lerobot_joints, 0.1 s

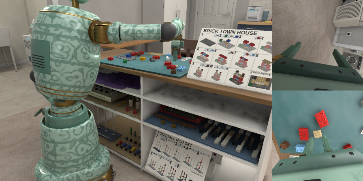R joints 109 62 -89 85 128 -114 -47, 574 -420 845, -1 0 -100, 95 31 -1, 29. L joints -14 0 3 62 114 81 17, 18 392 362, -43 63 -64, -4 70 72, 110. Torso joints 162. Base. Camera -659 -1044 1148, 74 57 -36, 61 -79 -1
{"right_j1.pos": 108.6, "right_j2.pos": 62.2, "right_j3.pos": -88.6, "right_j4.pos": 85.1, "right_j5.pos": 127.8, "right_j6.pos": -113.9, "right_j7.pos": -47.4, "right_grip.pos": 27, "left_j1.pos": -14.4, "left_j2.pos": 0.4, "left_j3.pos": 3.2, "left_j4.pos": 62.4, "left_j5.pos": 114.5, "left_j6.pos": 80.8, "left_j7.pos": 17.4, "left_grip.pos": 100, "t1.pos": 162.3, "forward.pos": 0.0, "left.pos": 0.0, "turn_left.pos": 0.0}

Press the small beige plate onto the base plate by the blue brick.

{"right_j1.pos": 108.7, "right_j2.pos": 62.2, "right_j3.pos": -88.6, "right_j4.pos": 85.3, "right_j5.pos": 127.8, "right_j6.pos": -114.0, "right_j7.pos": -47.2, "right_grip.pos": 27, "left_j1.pos": -14.4, "left_j2.pos": 0.4, "left_j3.pos": 3.2, "left_j4.pos": 62.4, "left_j5.pos": 114.5, "left_j6.pos": 80.8, "left_j7.pos": 17.4, "left_grip.pos": 100, "t1.pos": 162.3, "forward.pos": 0.0, "left.pos": 0.2, "turn_left.pos": 0.0}
